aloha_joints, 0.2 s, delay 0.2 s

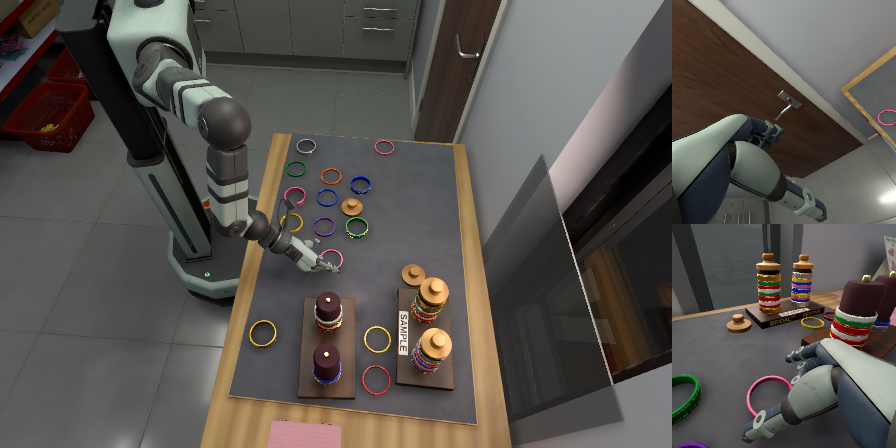R joints 124 53 -46 109 -58 41 8, 384 -548 42, 69 24 -68, 33 -94 1, 58, tips 13 -9 104, 13 87 104, 5 36 62, -8 34 55. L joints 153 3 64 78 72 -31 -16, 499 9 432, 0 0 -100, -100 0 0, 81, tips 13 10 103, 18 -89 104, 3 -89 105, -11 -90 102. Torso joints 762. Base. Camera 312 -1023 893, 11 55 -83, 98 -18 1
[2.678, 0.044, 1.121, 1.358, 1.251, -0.538, -0.275, 1.00, 0.013, 0.010, 0.103, 0.018, -0.089, 0.104, 0.003, -0.089, 0.105, -0.011, -0.090, 0.102, 2.164, 0.917, -0.799, 1.903, -1.019, 0.724, 0.140, 0.72, 0.013, -0.009, 0.104, 0.013, 0.087, 0.104, 0.005, 0.036, 0.062, -0.008, 0.034, 0.055, 0.762, 0.000, 0.000, 0.000]

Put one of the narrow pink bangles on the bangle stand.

[2.677, 0.043, 1.120, 1.357, 1.251, -0.538, -0.275, 1.00, 0.013, 0.010, 0.103, 0.018, -0.089, 0.104, 0.003, -0.089, 0.105, -0.011, -0.090, 0.102, 2.076, 0.986, -0.685, 1.837, -0.990, 0.730, 0.117, 0.51, 0.013, 0.003, 0.104, 0.013, 0.075, 0.105, 0.005, 0.037, 0.062, -0.008, 0.034, 0.054, 0.763, 0.000, 0.000, 0.000]
